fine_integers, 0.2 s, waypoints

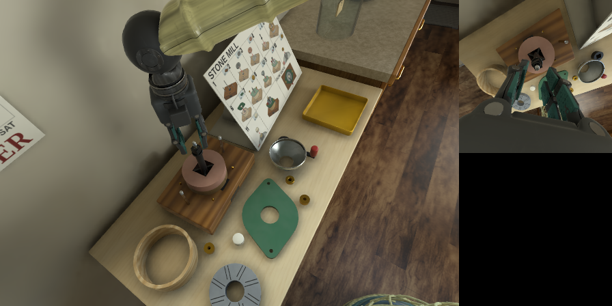R 839 -18 245, 0 0 -100, -62 -78 0, 36. Camera 526 183 675, 41 -41 -82, -80 -58 -12
83904,-1829,24476,29622,-10388,-31,3559

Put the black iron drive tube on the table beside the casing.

84652,-2535,23476,29606,-10399,50,3559
